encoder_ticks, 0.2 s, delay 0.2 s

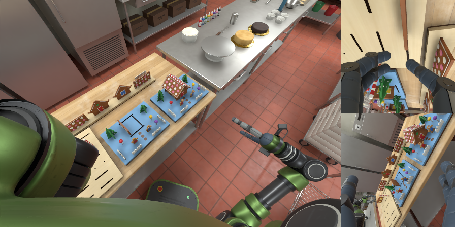R joints 38 -11 128 112 -101 92, 416 -190 1247, 57 74 -36, 22 -56 -80, 126, tips 0 -75 146, 12 74 147, -12 74 147. L joints 90 22 76 40 -82 143, 182 730 989, 23 -28 -93, 71 71 -4, 24, tips 0 21 146, 12 -20 146, -12 -20 146. Torso joints 783. Base. Camera 97 20 1773, 50 13 -86, 26 -97 0
2482,1918,3509,3321,895,3094,126,0,-75,146,12,74,147,-12,74,147,3072,2299,2908,2499,1114,3677,24,0,21,146,12,-20,146,-12,-20,146,783,0,0,2048

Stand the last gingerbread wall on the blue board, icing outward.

2483,1918,3508,3321,894,3094,126,0,-75,146,12,74,147,-12,74,147,3113,2356,2755,2497,1214,3704,24,0,21,145,12,-20,146,-12,-20,146,783,0,0,2048
